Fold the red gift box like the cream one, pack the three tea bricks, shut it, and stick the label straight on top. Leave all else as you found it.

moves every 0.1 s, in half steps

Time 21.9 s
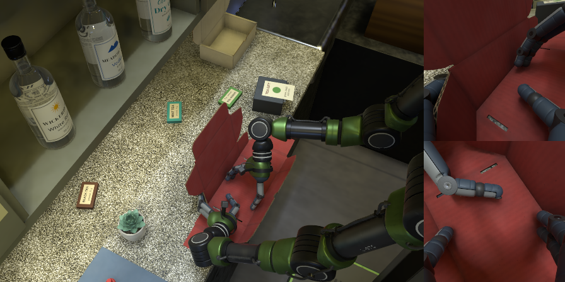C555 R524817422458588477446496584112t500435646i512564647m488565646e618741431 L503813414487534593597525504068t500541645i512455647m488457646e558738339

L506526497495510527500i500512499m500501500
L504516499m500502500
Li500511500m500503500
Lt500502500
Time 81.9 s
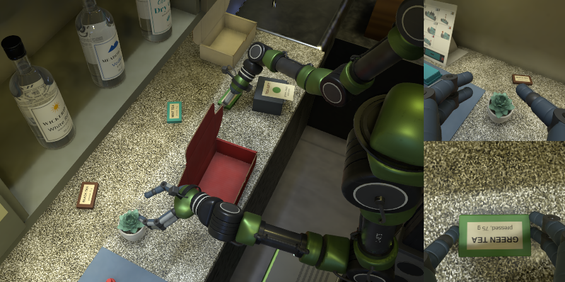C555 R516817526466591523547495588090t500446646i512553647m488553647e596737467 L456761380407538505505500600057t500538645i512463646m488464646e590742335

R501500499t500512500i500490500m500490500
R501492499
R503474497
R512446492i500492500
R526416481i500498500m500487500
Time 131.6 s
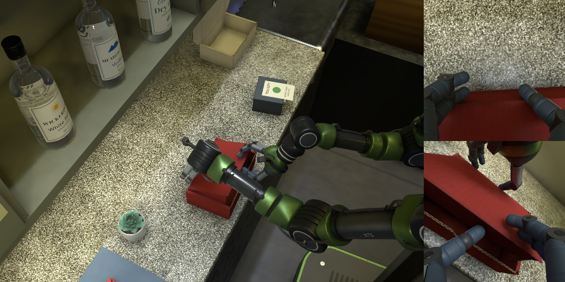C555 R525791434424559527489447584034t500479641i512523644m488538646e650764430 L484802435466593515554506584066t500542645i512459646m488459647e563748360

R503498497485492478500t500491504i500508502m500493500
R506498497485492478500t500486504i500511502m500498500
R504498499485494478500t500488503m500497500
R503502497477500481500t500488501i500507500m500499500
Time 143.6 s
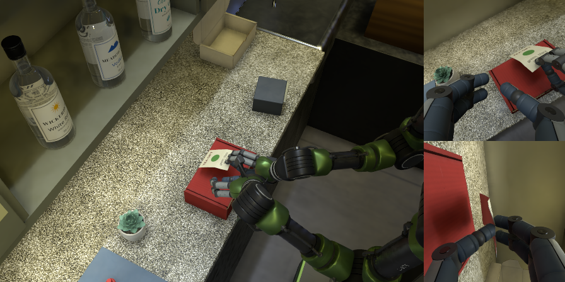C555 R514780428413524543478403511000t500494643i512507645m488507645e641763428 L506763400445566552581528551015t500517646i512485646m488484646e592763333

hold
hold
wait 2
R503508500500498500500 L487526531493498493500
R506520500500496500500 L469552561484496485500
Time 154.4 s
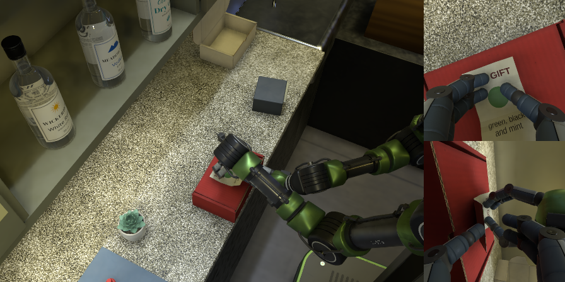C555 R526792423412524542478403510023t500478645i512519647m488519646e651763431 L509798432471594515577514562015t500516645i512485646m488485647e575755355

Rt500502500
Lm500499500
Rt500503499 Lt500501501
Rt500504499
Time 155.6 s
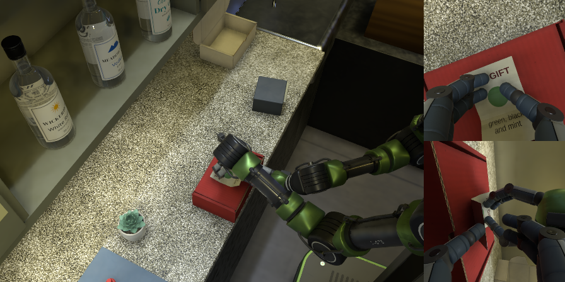C555 R526792423412524542478403510022t500479646i512519647m488519646e652763431 L509798432471594516577513562015t500516645i512485646m488484646e575755355

R514494492t500500499 Lt500503501
R512494492t500498500
R512494492
R514492492 Lt500503502
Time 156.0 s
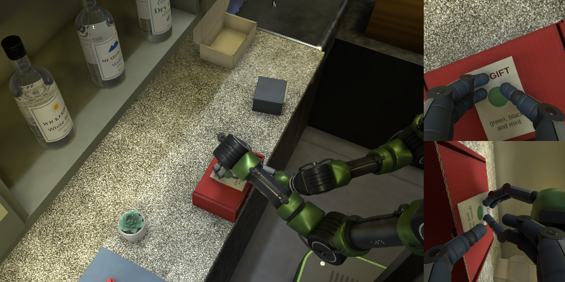C555 R528790421412524542478403510021t500481645i512519647m488519646e653763432 L509798432471594516577514562015t500516645i512485646m488484646e575755355

R516492491 Lt500503502
R512494492
Lt500504502
hold
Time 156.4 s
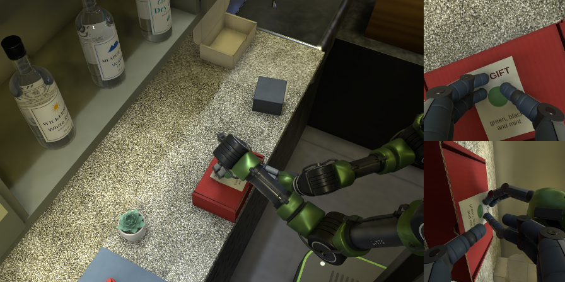C555 R531789420412524542478403510021t500480645i512519647m488519646e655763432 L509798432471594516577514562015t500516645i512485646m488484646e575755355

hold
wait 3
R497500500
hold
hold
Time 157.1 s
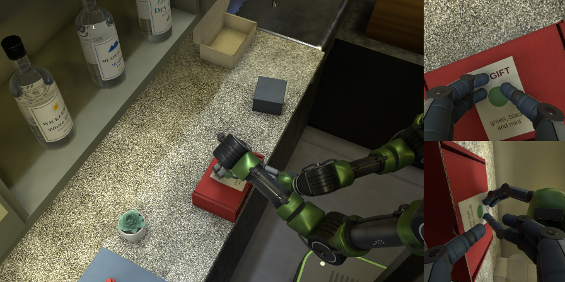C555 R530789420412524542478403510021t500480645i512519647m488519646e654763432 L509798431471594516577514562015t500516646i512485646m488484646e575755355

hold
R535488520t500499500i500501500m500501500 L499498496504508510500t500505501
R567478544 L499484496511514517500
R589468562 L490482504509504516500t500504501
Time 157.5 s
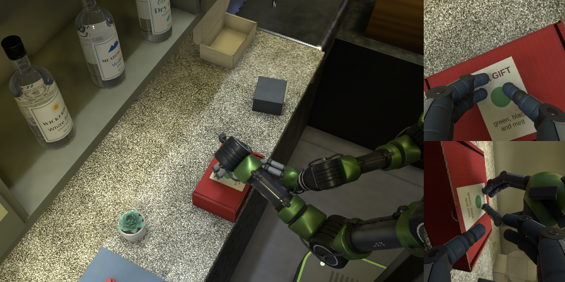C555 R537787425412525542478403510023t500480645i512519647m488519647e660763434 L508797431466592521579516559019t500520646i512485646m488484646e577756353

R589464568t500498500i500502500m500502500 L481486512504490507500t500499500
R579460577 L484506512499486501500t500497499
R564460585t500497500i500503500m500503500 L490522507
R553458593500502500500 L496522501t500498499
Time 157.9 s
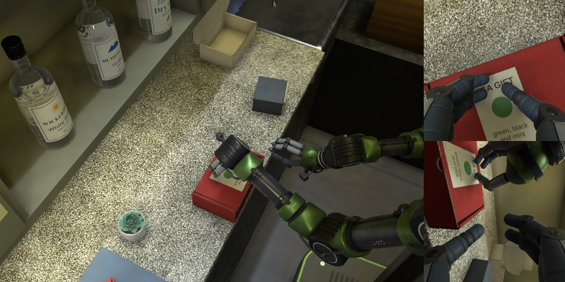C555 R549781438412525541478403510026t500478645i512521647m488521647e677759437 L506797433464591518575517563017t500518646i512485646m488484646e576756354

R547456595t500496500i500504500m500504500
R544454598 Lt500500501
R539456592i500502500m500502500 L497508494
R526470563
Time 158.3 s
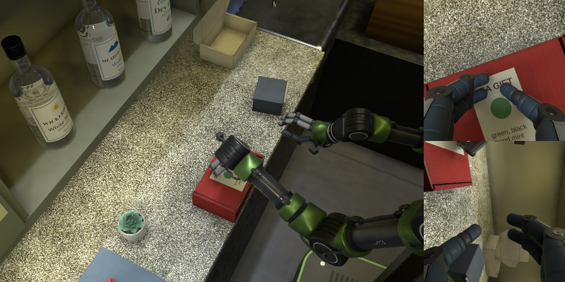C555 R558772457413525542478403511034t500474645i512525647m488525647e687755426 L506797433464591519575517564015t500516645i512485646m488484646e576756354

R511486530 Lt500501501
hold
R500500500
Lt500501501
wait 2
L499506496
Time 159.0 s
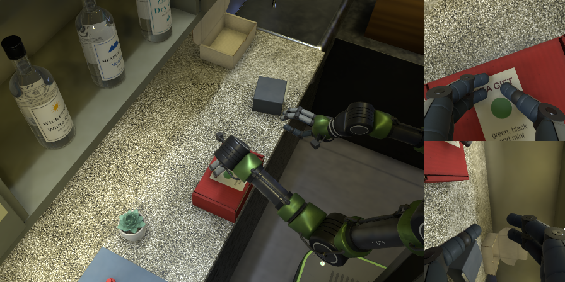C555 R559771459413524542478403511034t500474645i512525647m488525647e687755423 L506797433464591519575516564015t500517645i512485646m488484646e576756354

L499496496
L506484492t500501501
L532482479
L558488469
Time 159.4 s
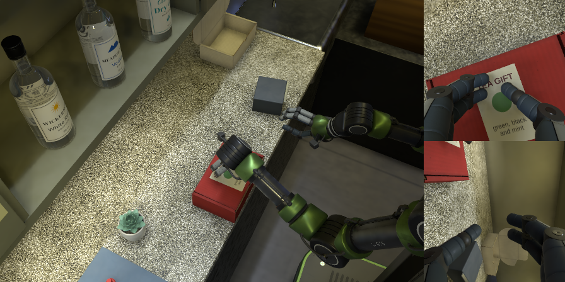C555 R558772459413525542478403511034t500474645i512525647m488525647e687755423 L508796431464591518575517564017t500518646i512485646m488484646e577756353

L555508471t500499499
L533524483
L510524493
hold
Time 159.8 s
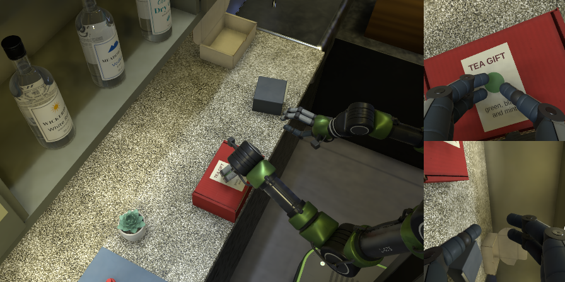C555 R559771459413524542478403511034t500474645i512525647m488525647e687755423 L514798429464591519575517563014t500515645i512485646m488484646e583759348

hold
Lt500502501
hold
Lt500503502
hold
Lt500503502
Lt500504502
hold
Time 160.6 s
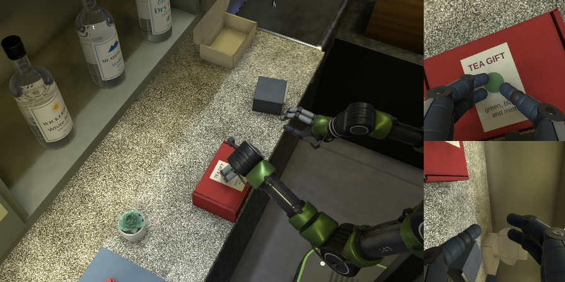C555 R559771459413524542478403511034t500474645i512525647m488525647e687755423 L514798429464591519575517564014t500516645i512485646m488484646e583759348

hold
L499506499t500504502
L499494499t500505502
L506480495
L532478482
L556488470t500499500
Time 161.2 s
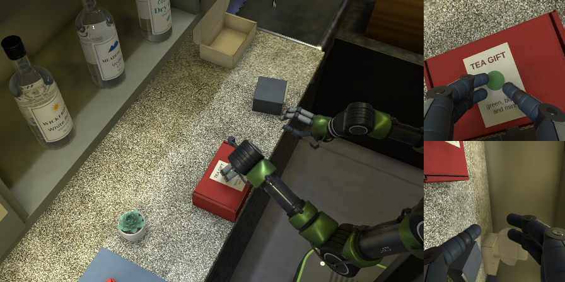C555 R558772459413525542478403511034t500474645i512525647m488525647e687755423 L516796428464591518575517564019t500520647i512485646m488484646e584760348

L554510473t500497499
L532526482
L510524493
L501516499
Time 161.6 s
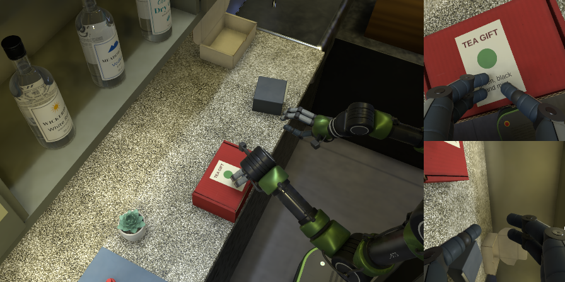C555 R559771459413524542478403511034t500474645i512525647m488525647e687755423 L523798424463591519575517564016t500517646i512485646m488484646e589761343

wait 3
Lt500502501
hold
Lt500503501
hold
hold
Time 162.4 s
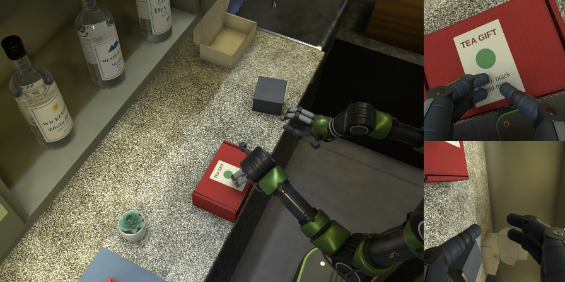C555 R559771459413524542478403511034t500474645i512525647m488525647e687755423 L523798425464591519575517564015t500516645i512485646m488484646e589761343

L497484497t500503502
L495460491500500503500
L490436466507504510500
L489428434515508519500t500499499
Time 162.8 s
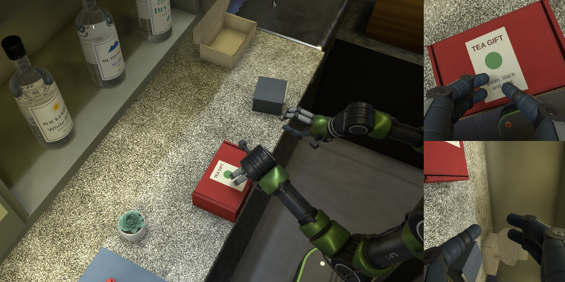C555 R558772459413525542478403511034t500474645i512525647m488525647e687755423 L521791421461590521576518563018t500519647i512485646m488484646e590762342

L487424409520510528500
L486422396523512531500
L482422394524514532500
L480424396523514534500
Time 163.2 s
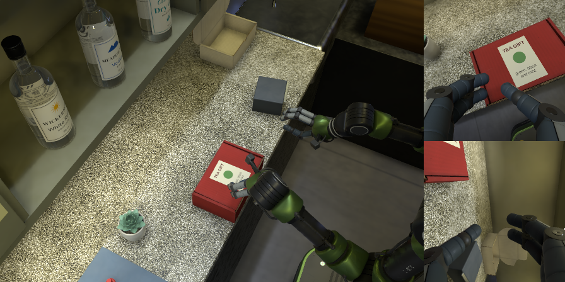C555 R559771459413524542478403511034t500474645i512525647m488525647e687755423 L518777403448577537577523560016t500517645i512485646m488484646e600763331

L480426396523512534500
L482430403521512532500
L489452432515508522500
L494476467
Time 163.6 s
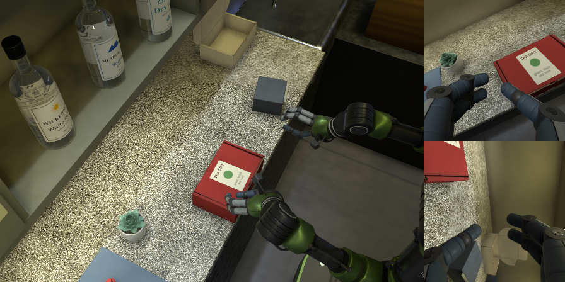C555 R559771459413525542478403511034t500474645i512525647m488525647e687755423 L515766388439562549576529558016t500517645i512485646m488484646e609763327

hold
hold
hold
hold
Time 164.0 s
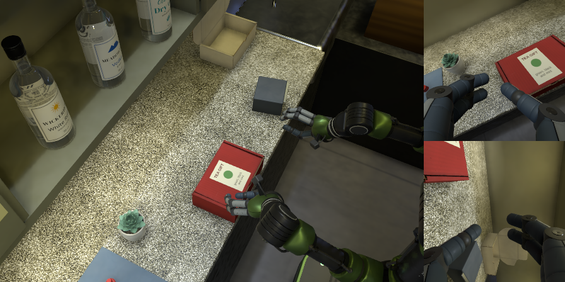C555 R559772459413525542478403511034t500474645i512525647m488525647e687755423 L515765388439562549576530558016t500517645i512485646m488484646e610763327

hold
hold
hold
hold
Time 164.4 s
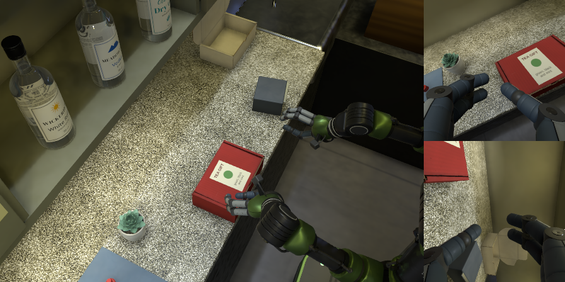C555 R559771459413525542478403511034t500474645i512525647m488525647e687755423 L515765388438562549576530558016t500517645i512485646m488484646e610763327

hold
hold
hold
hold
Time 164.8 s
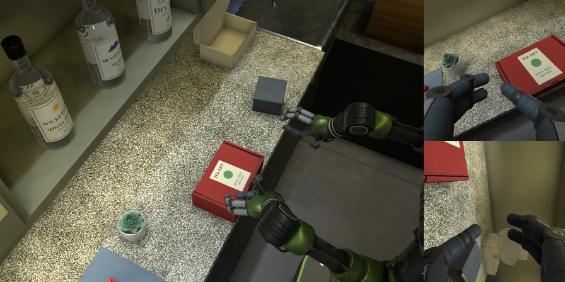C555 R559771459413525542478403511034t500474645i512525647m488525647e687755423 L515765388439562549576530558016t500517645i512485646m488484646e610763327

done
